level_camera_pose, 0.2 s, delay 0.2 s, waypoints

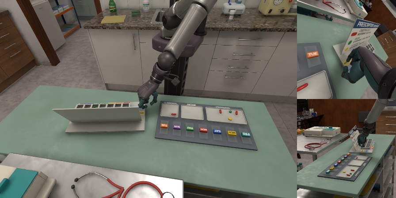R -24 550 519, 1 100 0, -85 1 -52, 7, tips 17 31 106, 18 63 108, 6 43 74, -10 40 66, -21 39 60. Base. Camera 1414, -3 69 72, 100 4 0
R494638380501600500415501448007t500500500i500500500m500500500r500500500l500500500 B500500500

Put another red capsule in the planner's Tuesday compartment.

R522637379500600500406500466007m501500499 B500499500
